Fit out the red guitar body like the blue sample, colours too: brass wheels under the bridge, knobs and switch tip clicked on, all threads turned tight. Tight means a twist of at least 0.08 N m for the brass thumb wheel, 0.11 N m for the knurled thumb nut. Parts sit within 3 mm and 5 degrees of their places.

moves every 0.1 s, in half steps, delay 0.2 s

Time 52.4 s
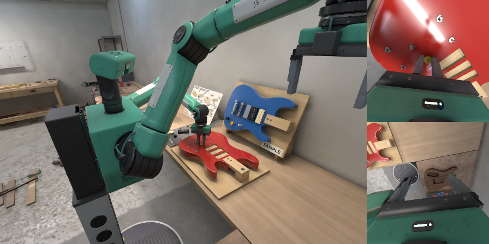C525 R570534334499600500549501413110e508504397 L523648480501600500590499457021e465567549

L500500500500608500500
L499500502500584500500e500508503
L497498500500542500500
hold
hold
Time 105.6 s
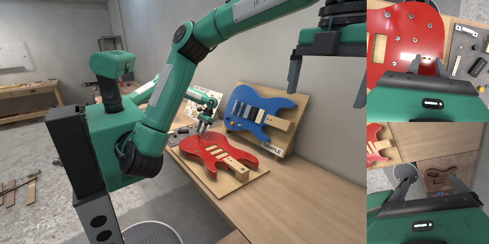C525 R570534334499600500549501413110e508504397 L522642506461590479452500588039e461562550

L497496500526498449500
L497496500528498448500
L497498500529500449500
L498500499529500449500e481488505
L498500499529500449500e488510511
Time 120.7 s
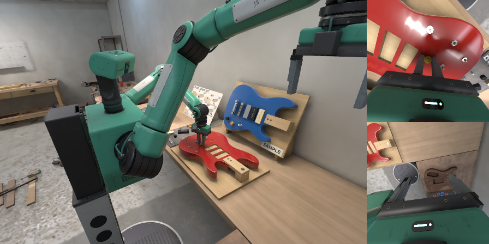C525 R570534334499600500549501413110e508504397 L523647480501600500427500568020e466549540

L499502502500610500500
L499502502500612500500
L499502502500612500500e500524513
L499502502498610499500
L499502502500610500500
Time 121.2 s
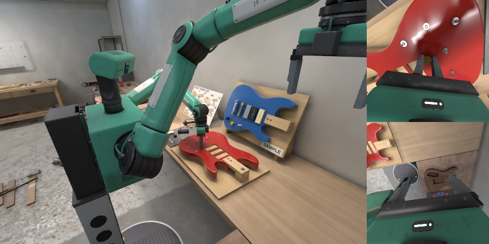C525 R570534334499600500549501413110e508504397 L523647480501600500521500598020e466556544

L499500502500612500500e499520507
L500500500500612500500
L500500500501612498500
L500500500498610499500e501518506
L500500500500610500500
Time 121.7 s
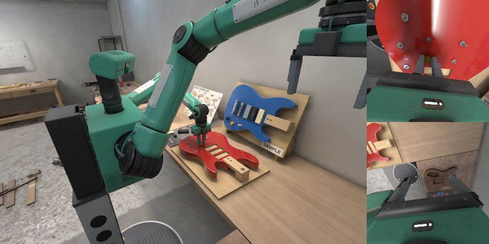C525 R570534334499600500549501413110e508504397 L523647480500600500595499532020e465560546

L500500500501612498500
L500500500500612500500
L498500499500610500500e502516504
L498500499498610499500
L498500499500610500500e500510503
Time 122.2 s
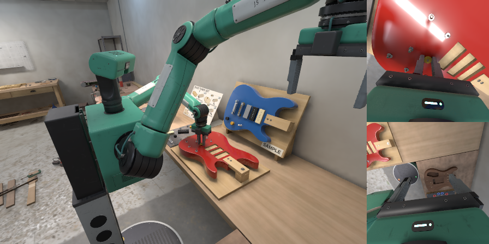C525 R570534334499600500549501413110e508504397 L523647480501600500576500435020e465565548

L498500499500610500500
L498500499500610500500
L498500499500602500500e500510503
L497500500500564500500
L497500500501524498500
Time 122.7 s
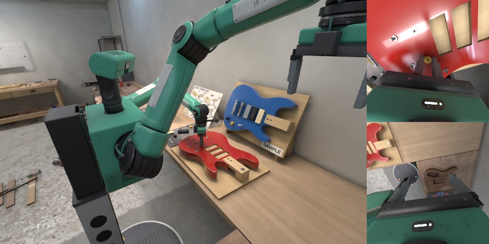C525 R570534334499600500549501413110e508504397 L523647480501600500484500401020e465568549

hold
L497500500500500500500
hold
L497500500500500500510
hold
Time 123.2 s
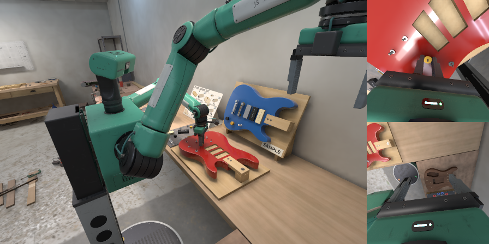C525 R570534334499600500549501413110e508504397 L523647480501600500456500410020e465568549

L500500500500492500500
L500500500500454500500
L497500500500412500500
L497498500500394500500e501492498
L497498500500390500500
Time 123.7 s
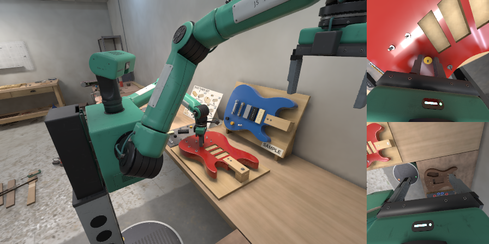C525 R570534334499600500549501413110e508504397 L523648480501600500478500402030e465569549

L497498500500390500500e501488496
L496500499498390499500
L497498500498390499500
L497498500500390500500e502486494
L497498500500390500500
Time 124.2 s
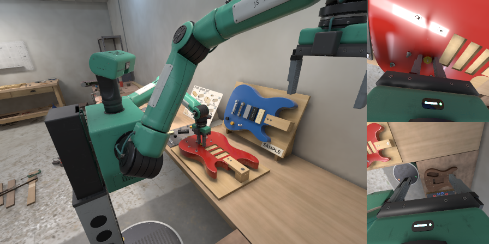C525 R570534334499600500549501413110e508504397 L523648480501600500572499431030e465566548

L498498499500390500500
L497498500500390500500e504486493
L497498500500390500500
L498498499500390500500
L498500499500390500500e503482490
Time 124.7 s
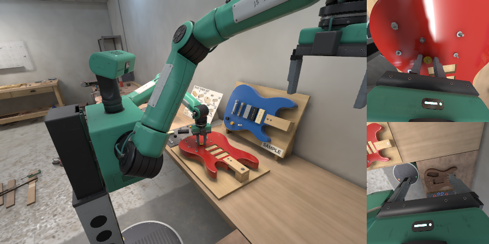C525 R570534334499600500549501413110e508504397 L523648480501600500596499526030e466562547

L499498502500390500500
L497498500500390500500
L497498500500390500500
L497498500500390500500e503480490
L497498500500390500500
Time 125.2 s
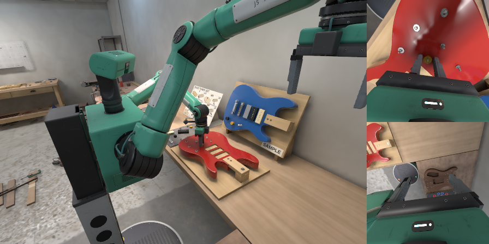C525 R570534334499600500549501413110e508504397 L523648480501600500527500596030e466557544

L498498499500390500500
L498498499500390500500e503476484
L497498500500390500500
L497498500500390500500
L497498500500390500500
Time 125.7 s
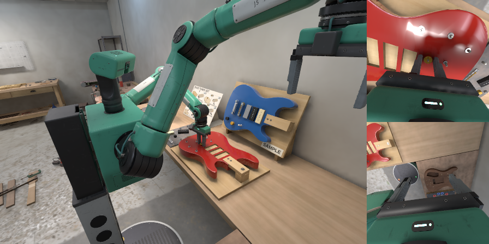C525 R570534334499600500549501413110e508504397 L523648480501600500431501573030e466551541

L497498500500392500500
L497498500500398500500e506474477
L498498499500436500500
L498498499500476500500
hold
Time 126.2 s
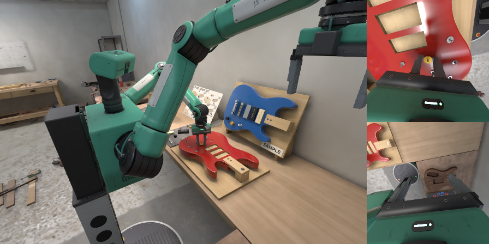C525 R570534334499600500549501413110e508504397 L523648480501600500401501485030e467544536

hold
L497500500500502500470
L497498500
hold
hold
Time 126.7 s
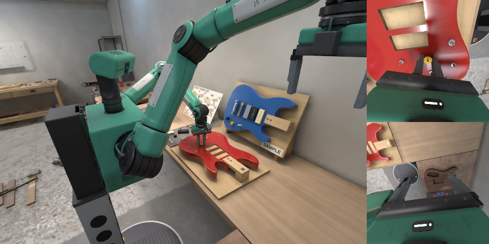C525 R570534334499600500549501413110e508504397 L523648480501600500402501481021e467543535

L499498502500508500500
L499498502500546500500
L499498502501588498500
L499498502501606498500
L499498502500610500500
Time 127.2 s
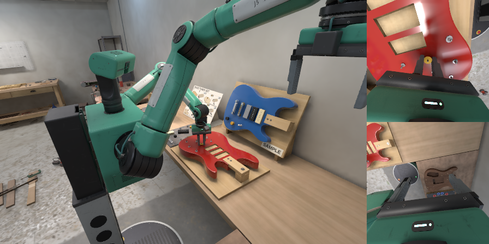C525 R570534334499600500549501413110e508504397 L523648480500600500400500504021e467544536

L499498502500610500500e499526517
L499498502500610497500
L499498502501610498500
L499498502500610500500
L499498502500610500500e498522512
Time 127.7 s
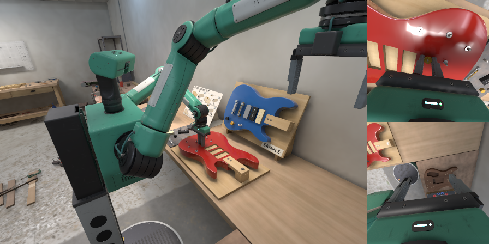C525 R570534334499600500549501413110e508504397 L523648480501600500452500588021e466552541

L499498502498610499500
L499498502498610499500
L499498502500610500500e499516507
L499498502500610500500
L499498502500610500500
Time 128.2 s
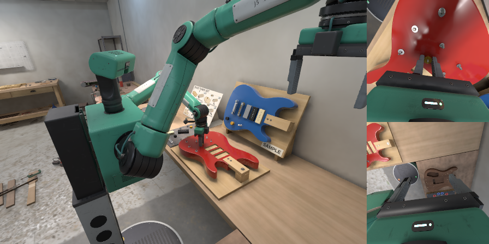C525 R570534334499600500549501413110e508504397 L523648480501600500551499586021e466558545

L499498502500610500500
L499498502500610500500e501516506
L499498502500610500500
L499498502500610500500
L497498500500610500500e499512504
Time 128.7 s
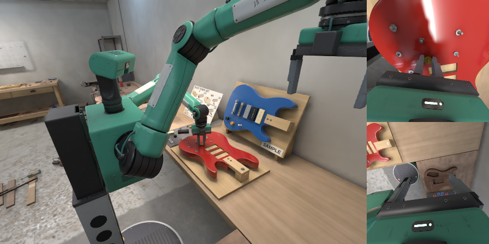C525 R570534334499600500549501413110e508504397 L523648480501600500600499501021e466562547

L497498500500610500500
L497498500500610500500
L497498500500610500500
L497498500500610500500e502510501
L497498500500610500500
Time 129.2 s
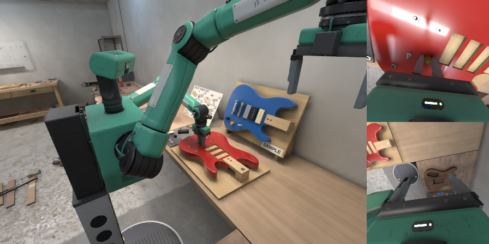C525 R570534334499600500549501413110e508504397 L523648480501600500552499415021e465566548

L497498500503610500500
L499498502501602498500
L499498502500564500500
hold
L499496502500504500500
